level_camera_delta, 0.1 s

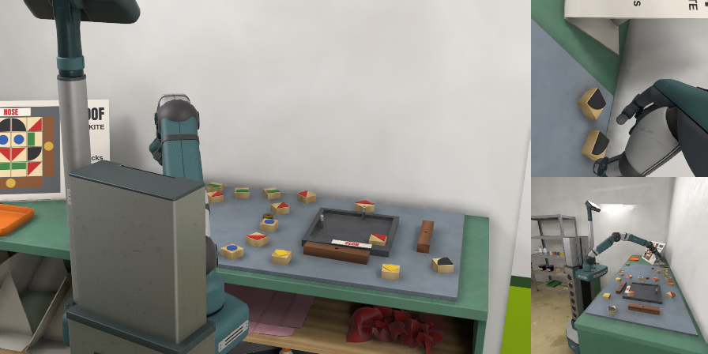R -265 732 2151, 38 86 35, -72 3 70, 34, tips 15 13 124, 15 81 125, 6 44 74. Base. Camera 821, 1 33 94, 100 -2 0

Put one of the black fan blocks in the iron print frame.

R454501529505494500501t500500500i500500500m500500499 B500500500
